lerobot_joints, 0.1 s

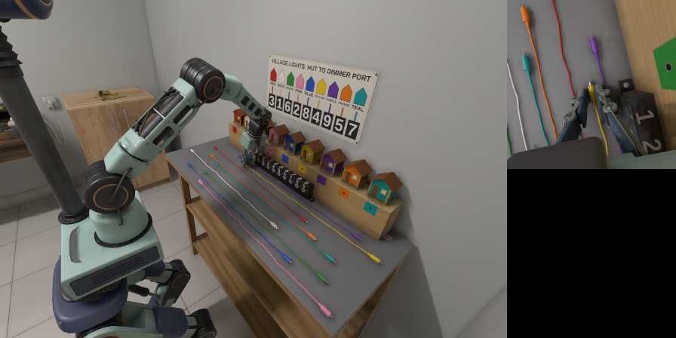R joints 2 46 21 83 5 50 -84, 585 213 23, -2 33 -94, 100 7 0, 17. Torso joints 281. Base. Camera 51 -600 598, 49 69 -53, 82 -57 2
{"j1.pos": 1.6, "j2.pos": 46.0, "j3.pos": 21.2, "j4.pos": 82.9, "j5.pos": 5.4, "j6.pos": 50.1, "j7.pos": -84.1, "grip.pos": 12, "t1.pos": 281.2, "forward.pos": 0.0, "left.pos": 0.0, "turn_left.pos": 0.0}

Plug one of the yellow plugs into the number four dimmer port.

{"j1.pos": 1.7, "j2.pos": 46.0, "j3.pos": 21.2, "j4.pos": 82.8, "j5.pos": 5.3, "j6.pos": 50.5, "j7.pos": -84.1, "grip.pos": 12, "t1.pos": 280.5, "forward.pos": 0.0, "left.pos": -0.2, "turn_left.pos": 0.0}
